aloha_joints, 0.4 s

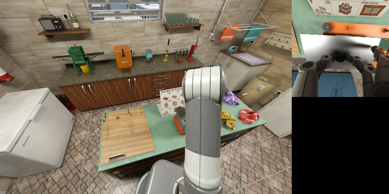R joints -32 34 -42 101 10 65 17, 604 -6 280, -1 1 -100, 55 -83 -1, 22, tips 0 -24 175, 30 95 176, 0 22 177, -30 95 176. Torso joints 925. Base. Camera 16 184 935, 66 24 -72, 34 -94 0
[-0.550, 0.601, -0.738, 1.767, 0.175, 1.140, 0.292, 0.15, 0.000, -0.024, 0.175, 0.030, 0.095, 0.176, 0.000, 0.022, 0.177, -0.030, 0.095, 0.176, 0.925, 0.000, 0.000, 0.000]

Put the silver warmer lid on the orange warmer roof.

[-0.385, 0.723, -0.723, 1.581, 0.189, 1.229, 0.168, 0.05, 0.000, 0.001, 0.164, 0.030, 0.095, 0.176, 0.000, -0.016, 0.158, -0.030, 0.095, 0.176, 0.925, 0.000, 0.000, 0.000]
